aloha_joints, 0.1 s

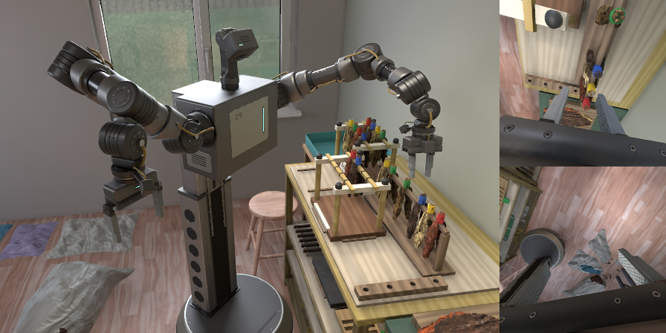R joints 15 136 -22 112 -69 40 104, 270 -599 404, 0 0 -100, 0 -100 0, 110. L joints 117 16 -124 69 -61 33 101, 672 192 305, 13 -16 -98, 71 70 -2, 44. Torso joints 766. Camera 940 -1033 931, -55 70 -46, 79 61 -3
[2.040, 0.287, -2.166, 1.196, -1.070, 0.569, 1.765, 0.40, 0.266, 2.377, -0.385, 1.959, -1.211, 0.696, 1.821, 1.00, 0.766]

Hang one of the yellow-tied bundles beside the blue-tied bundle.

[1.951, 0.175, -2.243, 0.955, -0.972, 0.640, 1.718, 0.40, 0.269, 2.376, -0.386, 1.962, -1.211, 0.695, 1.822, 1.00, 0.767]
